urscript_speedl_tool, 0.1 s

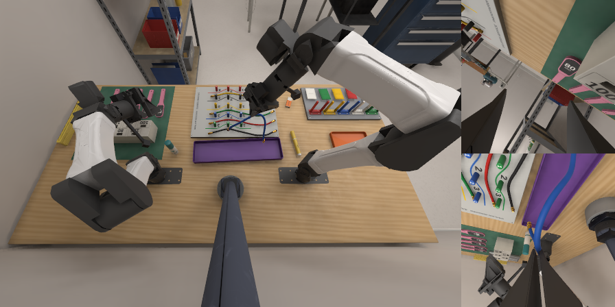R 74 415 316, -57 81 -14, 48 19 -86, 5. L -322 510 393, 24 55 80, -92 38 1, 75. Camera 609, 0 92 39, 100 0 0

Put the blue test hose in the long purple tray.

speedl(in_tool([0.002, 0.152, 0.011, -0.12, -0.03, -0.10]), a=5) # right
rq_move(255) # right
speedl(in_tool([0.000, 0.000, 0.000, 0.00, 0.00, 0.00]), a=5) # left
rq_move(0) # left
